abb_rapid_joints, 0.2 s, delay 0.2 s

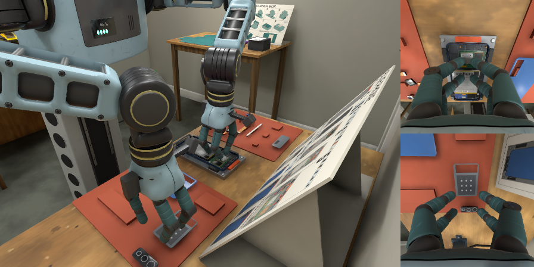R joints 97 63 -116 112 -95 70 -118, 427 -274 64, 0 0 -100, 97 -23 0, 39, tips 19 -28 131, 19 27 131, -19 27 131, -19 -28 131. L joints 93 10 -115 92 -86 66 -21, 411 -10 40, -3 0 -100, -20 -98 0, 9, tips 19 13 131, 19 -12 131, -19 -13 131, -19 13 131. Torso joints 679. Base. Camera 625 -497 405, -41 76 -51, 88 47 -2
T_ROB_R: MoveAbsJ [96.8,63.3,-116.4,112.1,-95.0,70.1,-117.8], vmax, fine, tool0;
T_ROB_R: g_MoveTo 38.8;
T_ROB_R: Set_thumb [18.6,-27.6,130.8];
T_ROB_R: Set_index [18.6,27.4,130.8];
T_ROB_R: Set_middle [-18.6,27.5,130.7];
T_ROB_R: Set_ring [-18.6,-27.6,130.7];
T_ROB_L: MoveAbsJ [92.6,10.2,-115.0,92.1,-86.4,65.8,-21.3], vmax, fine, tool0;
T_ROB_L: g_MoveTo 9.0;
T_ROB_L: Set_thumb [18.5,12.7,131.1];
T_ROB_L: Set_index [18.6,-12.5,131.0];
T_ROB_L: Set_middle [-18.6,-12.6,131.1];
T_ROB_L: Set_ring [-18.6,12.5,131.0];
Set_torso [678.6];
Set_base [0.0,0.0,0.0];

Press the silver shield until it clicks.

T_ROB_R: g_MoveTo 38.5;
T_ROB_R: Set_thumb [18.6,-27.7,130.8];
T_ROB_R: Set_index [18.6,27.5,130.8];
T_ROB_R: Set_middle [-18.6,27.6,130.6];
T_ROB_R: Set_ring [-18.6,-27.7,130.6];
T_ROB_L: MoveAbsJ [92.3,9.1,-115.0,89.0,-87.0,65.8,-23.3], vmax, fine, tool0;
T_ROB_L: g_MoveTo 0.1;
T_ROB_L: Set_thumb [18.5,5.7,131.1];
T_ROB_L: Set_index [18.6,-5.8,131.1];
T_ROB_L: Set_middle [-18.6,-6.0,131.1];
T_ROB_L: Set_ring [-18.6,5.9,131.1];
Set_base [-0.2,-0.1,0.0];
